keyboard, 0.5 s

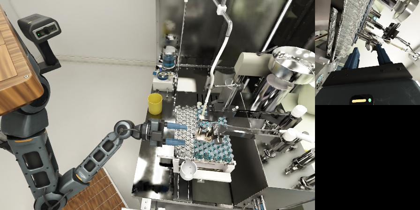R 95 554 328, 99 1 -11, 7 -78 62, 50. Camera 1686, 0 76 65, 100 0 0

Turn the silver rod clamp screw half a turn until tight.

> a32 w3
